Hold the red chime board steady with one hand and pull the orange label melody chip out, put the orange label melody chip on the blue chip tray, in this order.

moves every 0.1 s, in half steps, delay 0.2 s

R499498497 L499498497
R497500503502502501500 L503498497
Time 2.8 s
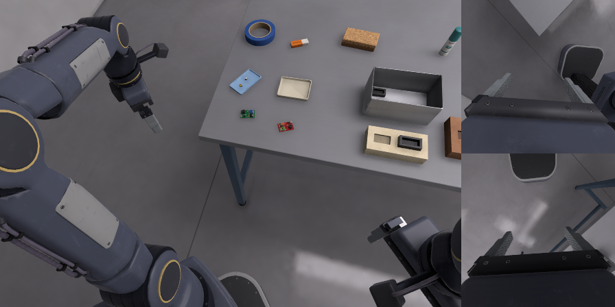C563 R551627258500600500457500590110e523559185 L432642353500600500543500410110e431554280

R494500511504508500492 L511498500500502500493
R490504528510516502500 L528500504
R484510550516526504483 L544502508500504500490
R481514563517532506500 L555504512500506500500
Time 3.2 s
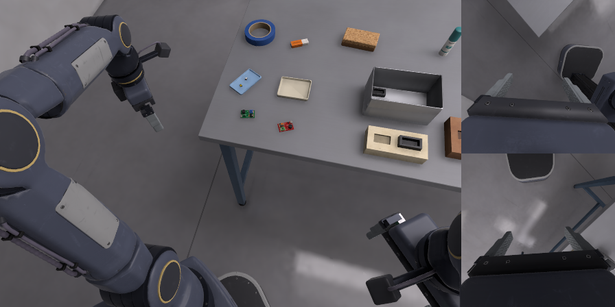C563 R550627259500600502460498592110e523559185 L434642353500600499542500409103e431554280

R480516567519534507475 L559506513500506500493
R478518565519534507500 L558506511501504498500
R479520563521534508491 L558506511503506499492
R479522563520534509500 L556508510502506501500
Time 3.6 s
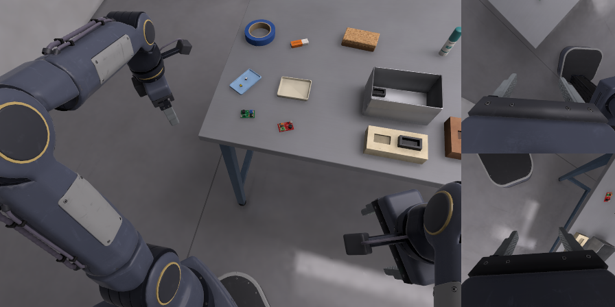C563 R547630273497599514482486597085e523561190 L445644356500600499539499408088e432555284

R481524563519534511492 L558510511500506500493
R482526561517532513500 L558512511
R482524560519532513491 L555510512501504498492
R481526559519532513500 L556512510501506498500
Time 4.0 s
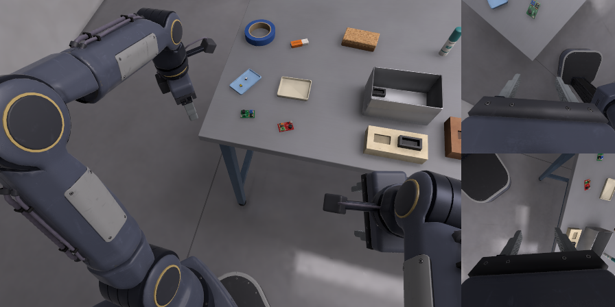C563 R543635286495596528507473596068e522563196 L457646359500600500536500407073e434556289

R481528559518532515492 L556512510500506500493
R482528560518530515500 L556514510500506500500
R482528560517530517491 L556514510502506501492
R481530557518530520500 L556516510503506499500
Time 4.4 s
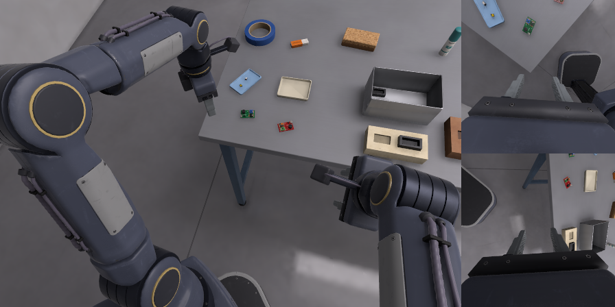C563 R539641299493591540532464588051e522565202 L469649361500600499532499405058e438559295

R481530557518530520492 L556516510501506498493
R481532557518530520500 L554518509500504500500
R483532558518528521491 L555518507500504500493
R484532556517528523500 L555520507500506500500
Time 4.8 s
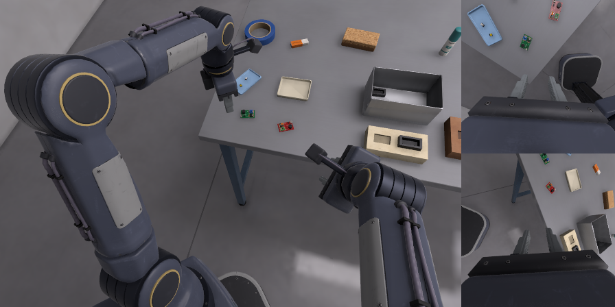C563 R536648312492585552555460574034e522570209 L481653364500600500528500404043e442562301

R484532554517528523492 L555520507501506498492
R482534555517526523500 L555522507500506500500
R484534556516526525492 L553522507502506501493
R484534554516524527500 L554524505502506501500
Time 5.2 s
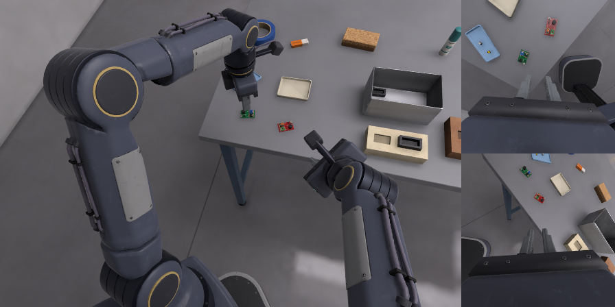C563 R532655324490577564574463556017e523576216 L492657366500600500525500403028e449566307

R484534554516524527492 L552526504501504498492
R485536552516522527500 L551530502501504498500
R486536550516522527500 L548532503501506498500
R486538550517522530500 L548534498500506500500
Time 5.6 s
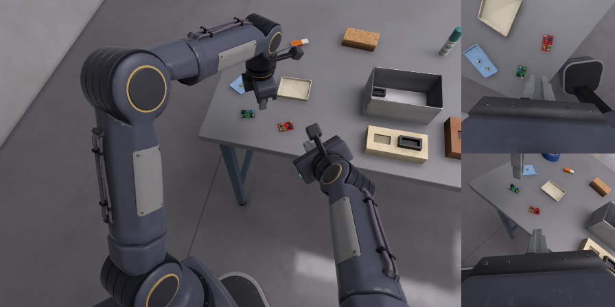C563 R529663336488567573589474538000e526585223 L504663368500600500521500402013e456571313

R485538552517520530500 L542538496500506500500
R490534545516518527500 L532538493
R491528535513514522500 L522534491503504499500
R494520523509510516500 L512526491
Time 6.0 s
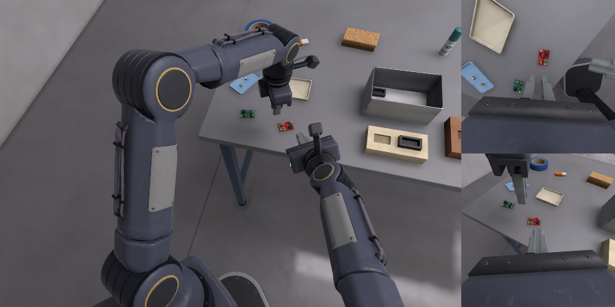C563 R526671347487556582597490522000e531598230 L513671368500600499517500401013e463577317

R495512513505506510500 L503516491500502500500
R496504505504502506500 L500506494
hold
hold
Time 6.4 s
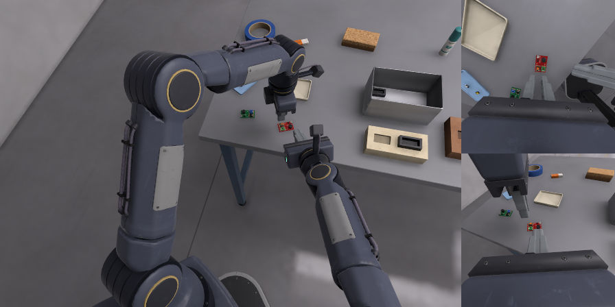C563 R525675352487551585599499515000e534608232 L515676366500600500515500401013e465579318

R499498497500500500500 L499498497
hold
hold
hold
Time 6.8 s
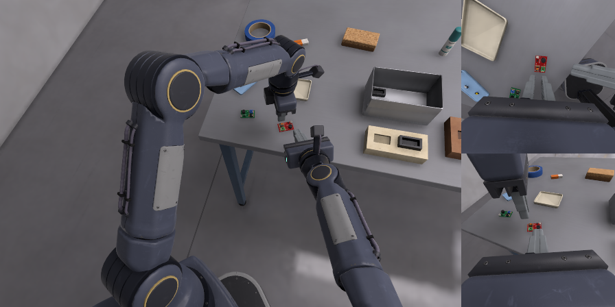C563 R526675352487550586599500515000e535610232 L516676366500600500515500401013e466580318

R497496497
R495496496 L498496495
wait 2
R500496496
hold
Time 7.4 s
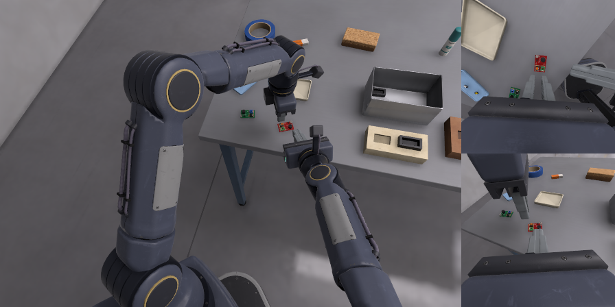C563 R525675352487550586599500515000e535609232 L515676366500600500515500401013e465579318

R501498498
R497500508 L499502497
R494504517 L500508500
R492506527 L499516502
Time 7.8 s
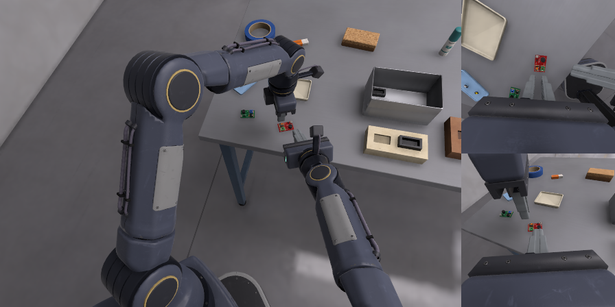C563 R525675352487550586599500515000e535609232 L515676366500600500515500401013e465579318

R496510535 L499518502
R494510538 L498520499
R493512538 L499522497
R493516531 L499520497
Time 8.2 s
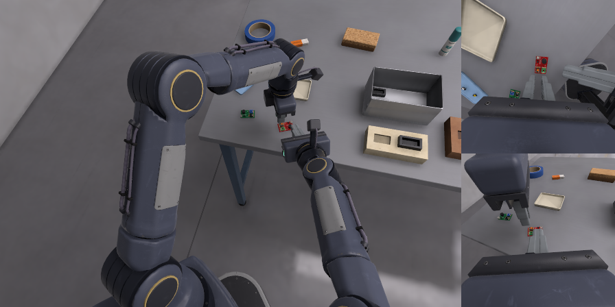C563 R524677358487550586599500515000e530613237 L515679367500600500516500401013e466581319

R494520523 L499516497
R497520514 L501514498
R498518506 L499510497
R500512500 L499506497
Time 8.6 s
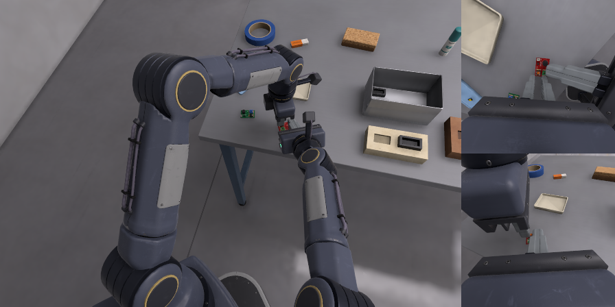C563 R523681365486550585599500516000e522621242 L515684367500600500515500401013e467583320

R499506497 L499502497
hold
R499498497
hold
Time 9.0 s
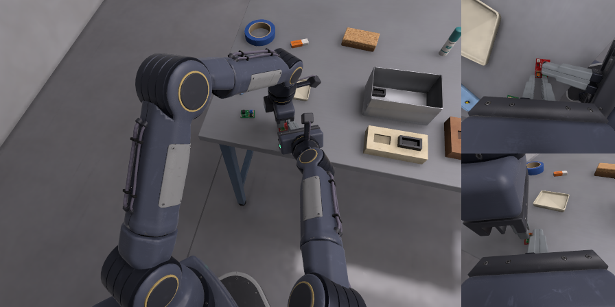C563 R523684366487550586599500515000e521625243 L515686367500600500515500401013e468584321

hold
R499500497
R497508497
R497514497
R498514495
R498512495
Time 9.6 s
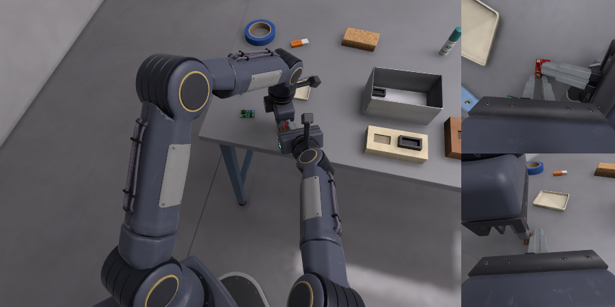C563 R523685367487550586599500515000e521626244 L515686367500600500515500401013e468584321

hold
hold
hold
R498514495 L499500497
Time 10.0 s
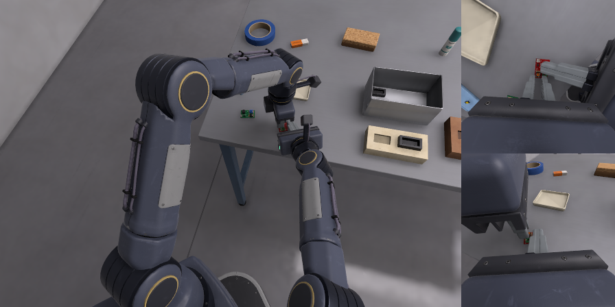C563 R523685367487549586599500515000e521627244 L515686367500600500515500401013e468584321

R498518495 L501502498
R496520494 L501506498
L500508500
R495522492 L498508499
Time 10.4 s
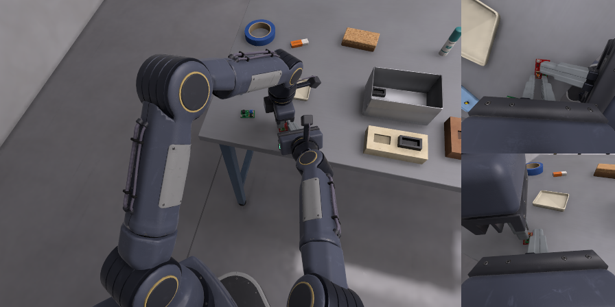C563 R523685367487548587599500515000e521628244 L515686367500600500515500401013e468584321

L499506497
R495524492 L499504497
L499502497
hold
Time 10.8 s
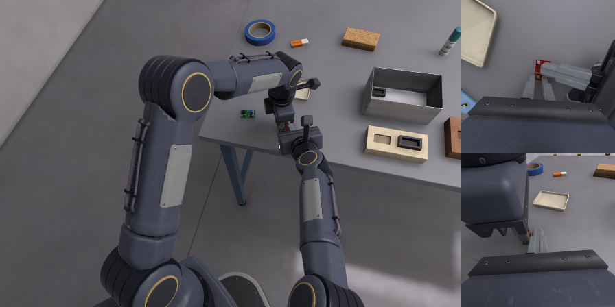C563 R523685367487548587599500515000e521628244 L515688367500600500515500401013e468585322

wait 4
R495524492
hold
hold
L501498498500500500487
hold
hold
hold
L499498497
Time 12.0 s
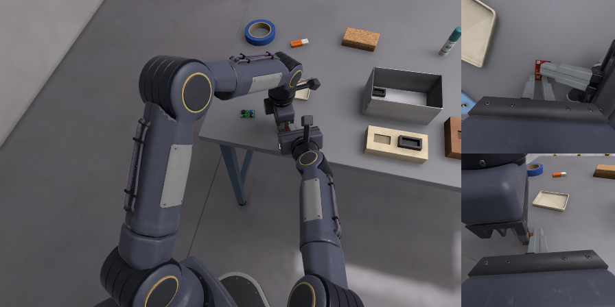C563 R523685367487548587599500515000e521628244 L515688367500600500516500401009e468585322

hold
hold
hold
L499496497
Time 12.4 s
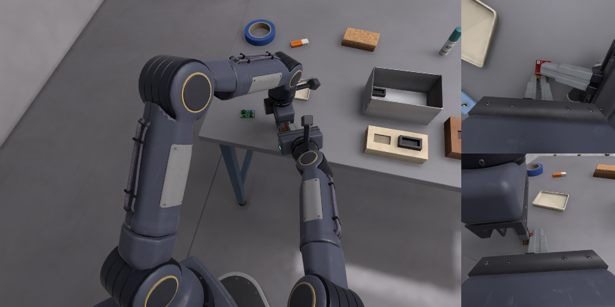C563 R523685367487548587599500515000e521628244 L515688367500600500515500401007e468585322

L499494497
L499490497
L499488497
L501486498
L501490498
L501486498
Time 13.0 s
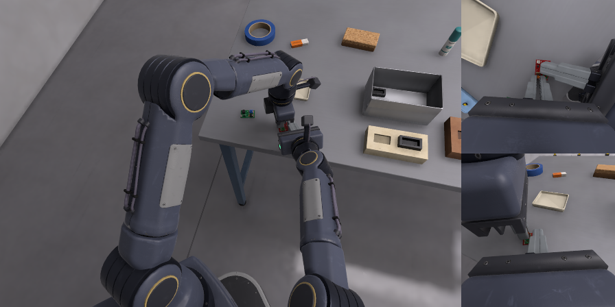C563 R523685367487548587599500515000e521628244 L515687367500600500515500401007e468585321

L501484498
L500484500
L500486500
L499492497
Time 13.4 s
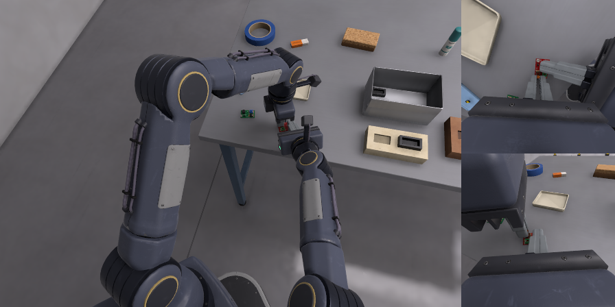C563 R523685367487548587599500515000e521628244 L515685367500600500515500401007e468584321

hold
hold
hold
hold
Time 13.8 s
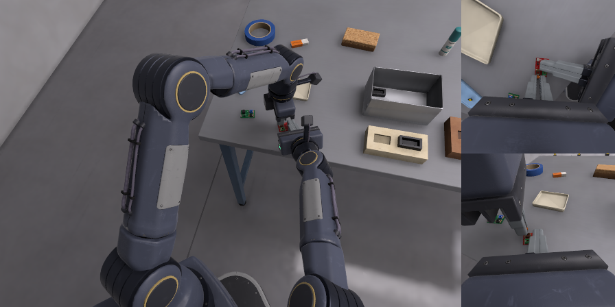C563 R523685367487548587599500515000e521628244 L515683367500600500515500401007e467583320

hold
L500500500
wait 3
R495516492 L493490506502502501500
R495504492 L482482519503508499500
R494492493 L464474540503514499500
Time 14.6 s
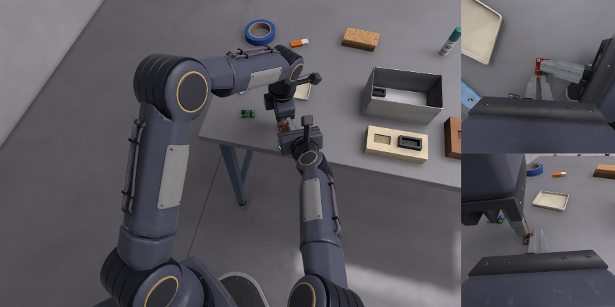C563 R523685367487548587599500515000e521628244 L515683367500600500515500401007e467583320

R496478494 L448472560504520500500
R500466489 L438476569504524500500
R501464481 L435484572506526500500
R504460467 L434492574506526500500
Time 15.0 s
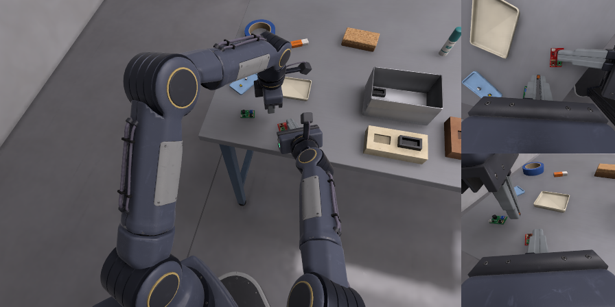C563 R522683367487550586599500515000e521625244 L508679377501600502504502400007e463583321

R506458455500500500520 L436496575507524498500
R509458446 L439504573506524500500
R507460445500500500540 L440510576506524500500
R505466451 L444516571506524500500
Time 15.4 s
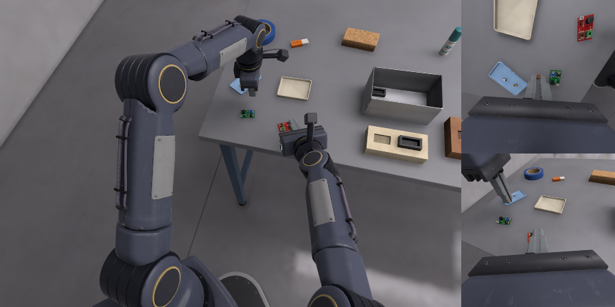C563 R524675360487550586599500515000e526614239 L495677392502600505486506401007e457587326

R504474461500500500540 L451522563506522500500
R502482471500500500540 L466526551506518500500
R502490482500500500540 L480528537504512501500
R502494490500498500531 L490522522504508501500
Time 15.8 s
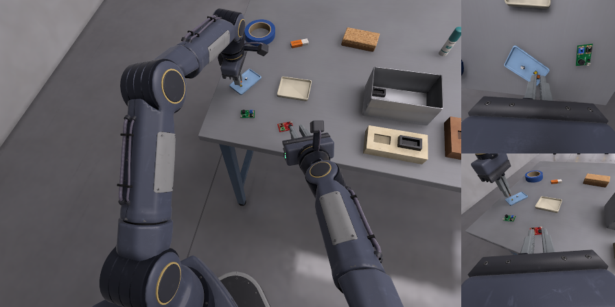C563 R525669351487550586599500515022e533604231 L484681407503600508470509405007e453597332

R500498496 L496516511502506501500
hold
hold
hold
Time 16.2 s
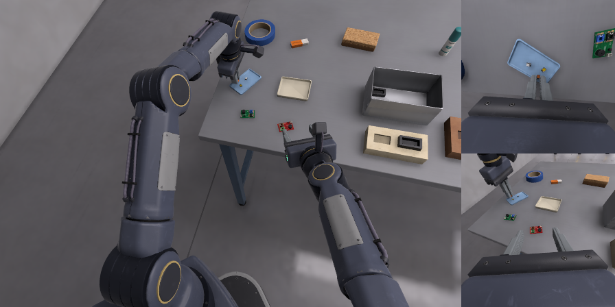C563 R525668350487550586599500515060e535602229 L482686412503599510465510407007e454604335

hold
hold
hold
L500498496
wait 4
L499502497
L499506497
L499506497
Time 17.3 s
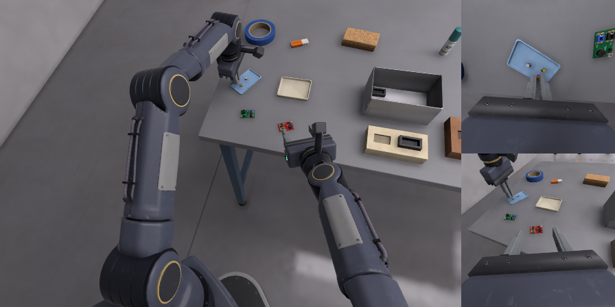C563 R525668350487550586599500516060e535602229 L482686412503599510465510407007e454604335

L499504497
L500502496
L500502496
L499498497
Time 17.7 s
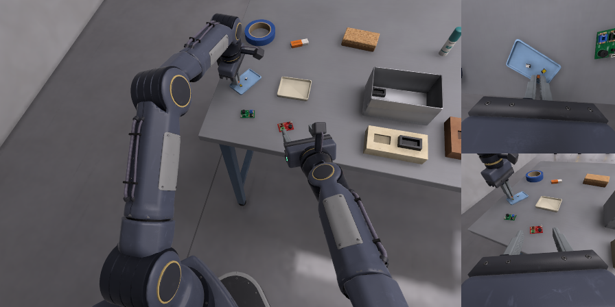C563 R525668350487550586599500516060e535602229 L482687412503599510465510407007e454605336

hold
hold
hold
hold
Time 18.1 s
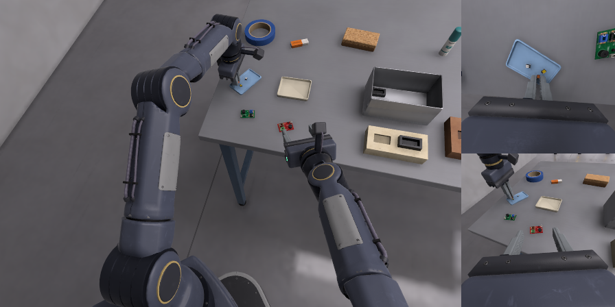C563 R525668350487550586599500516060e535602229 L482688412503599510465510407007e454605336

hold
L500498496500500500510
L500498496500500500506
hold
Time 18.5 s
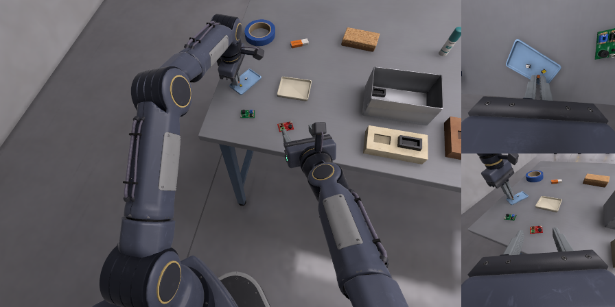C563 R525668350487550586599500516060e535602229 L482688412503599510465510407007e454605336

hold
L499496497
hold
hold
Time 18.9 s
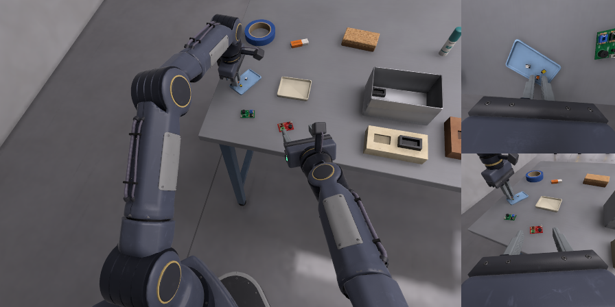C563 R525668350487550586599500516060e535602229 L482688412503600510465510407013e454605336

L499492497
L499486497
L498474493
L498464489503500499522
L496452482
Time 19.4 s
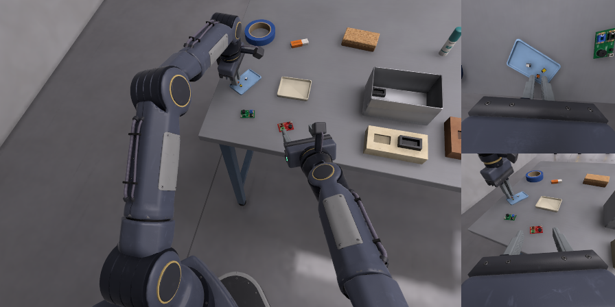C563 R525668350487550586599500516060e535602229 L482686412503600510465510407013e454605336

L494442476500500500537
L493438472
L492440469
L493454474
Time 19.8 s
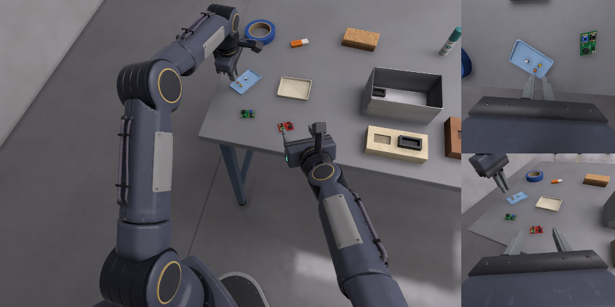C563 R525668350487550586599500516060e535602229 L482676408503599510465511407018e452597332

L494468483
L497486490
L498494495
hold
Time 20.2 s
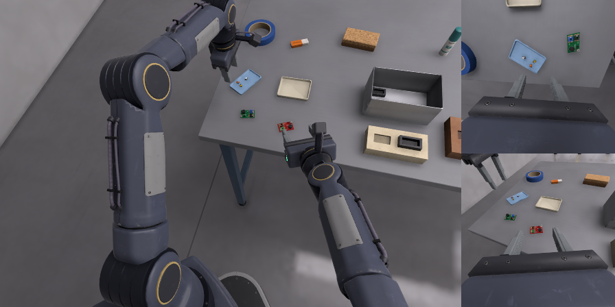C563 R525668350487550586599500516060e535602229 L480668404503599510465511407050e450589328

hold
hold
hold
hold
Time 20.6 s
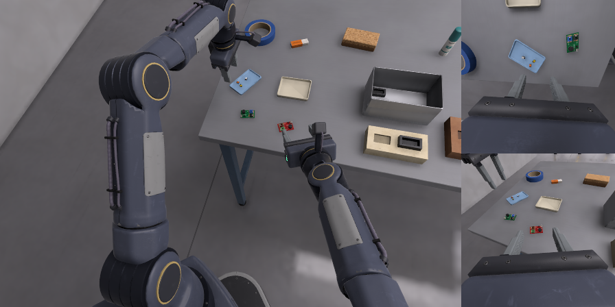C563 R525668350487550586599500516060e535603229 L480668404503599510465510407050e449588328

hold
hold
hold
hold
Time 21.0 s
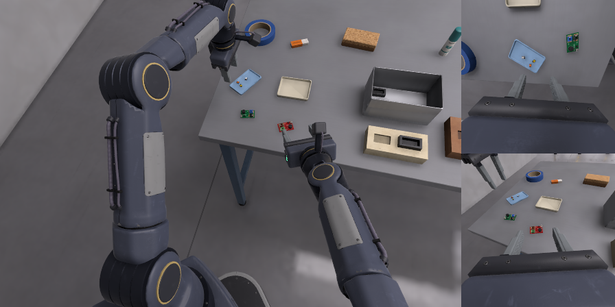C563 R525668350487550586599500516060e535602229 L480668404503599510465510407050e449588328

done
